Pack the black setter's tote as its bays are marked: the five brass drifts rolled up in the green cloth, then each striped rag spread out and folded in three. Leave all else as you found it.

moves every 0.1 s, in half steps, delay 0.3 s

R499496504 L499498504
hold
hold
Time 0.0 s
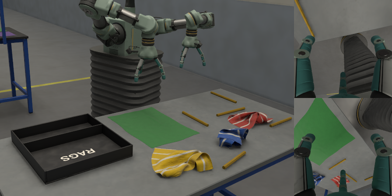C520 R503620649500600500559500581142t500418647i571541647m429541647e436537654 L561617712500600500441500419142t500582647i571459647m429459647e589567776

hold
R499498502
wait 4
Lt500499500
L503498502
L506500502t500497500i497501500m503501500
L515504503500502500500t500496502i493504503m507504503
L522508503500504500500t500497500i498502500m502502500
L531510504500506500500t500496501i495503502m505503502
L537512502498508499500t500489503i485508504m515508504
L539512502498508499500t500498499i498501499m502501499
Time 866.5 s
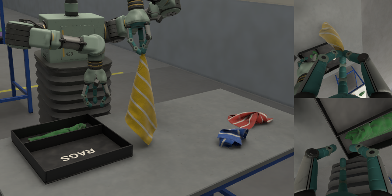C520 R450632584500600501405500532038t500473647i523513646m477513646e389559554 L496571565517593466576466445000t500507646i506494647m494496647e523534642

hold
hold
hold
hold
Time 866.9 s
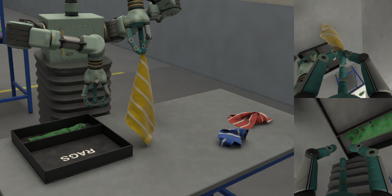C520 R450632584500600501405500532038t500473647i523513646m477513646e389559554 L496571565517593466576466445000t500507646i506494647m494496647e523534642

hold
hold
hold
hold
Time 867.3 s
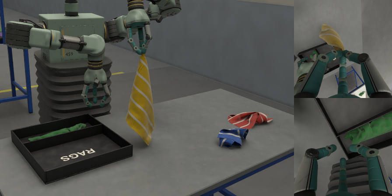C520 R450632584500600501405500532038t500473647i523513646m477513646e389559554 L496571565517593466576466445000t500507646i506494647m494496647e523534642

hold
hold
hold
hold
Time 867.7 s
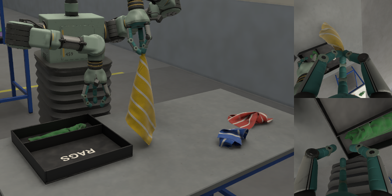C520 R450632584500600501405500532038t500473647i523513646m477513646e389559554 L496571565517593466576466445000t500507646i506494647m494496647e523534642

hold
hold
hold
hold
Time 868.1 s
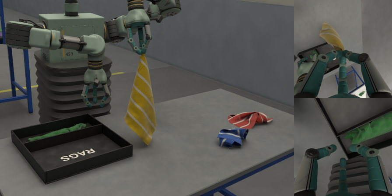C520 R450632584500600501405500532038t500473647i523513646m477513646e389559554 L496571565517593466576466445000t500507646i506494647m494496647e523534642

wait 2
L500502507
L503510514502500501500
L508522524501500503500
L513534535502500504500
L519546544503502507500
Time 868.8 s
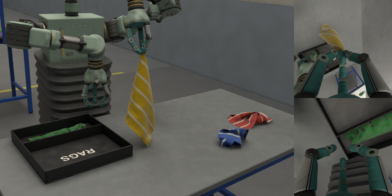C520 R450632584500600501405500532038t500473647i523513646m477513646e389559554 L496571565517593466576466445000t500507646i506494647m494496647e524534642

L523554553503502507500
L524560559506504506500
L523560563507504504500
L523558563507506504500
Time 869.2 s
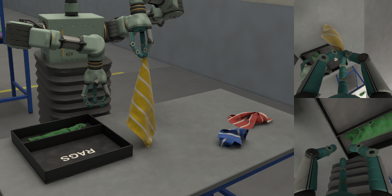C520 R450632584500600501405500532038t500473647i523513646m477513646e389559554 L498576570515593467577468444000t500507646i506494647m494496647e528538645

L522556565507508504500
L522556565508508503500
L524556566506508502500
L524558566506508502500
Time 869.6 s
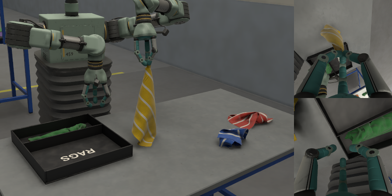C520 R450632584500600501405500532038t500473647i523513646m477513646e389559554 L502586579511595470576472442000t500507646i506494647m494496647e536545653

L524558566506508502500
L522556565508508503500
L522556565508508503500
L522556565508508503500
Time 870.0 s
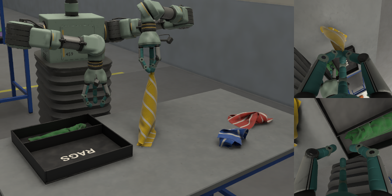C520 R450632584500600501405500532038t500473647i523513646m477513646e389559554 L507596590509596472574475437000t500507646i506494647m494496647e542552662

L522556565508508503500
L522556565508508503500
L522556565508508503500
L522556565506506502500
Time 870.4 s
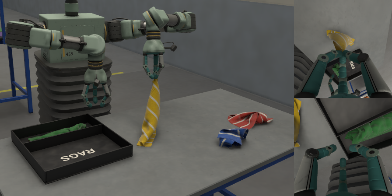C520 R450632584500600501405500532038t500473647i523513646m477513646e389559554 L511606600506597476571479433000t500507646i506494647m494496647e547558671

L522556565506508502500
L521556564506508502500
L522556565509512501500
L522558565507516500500
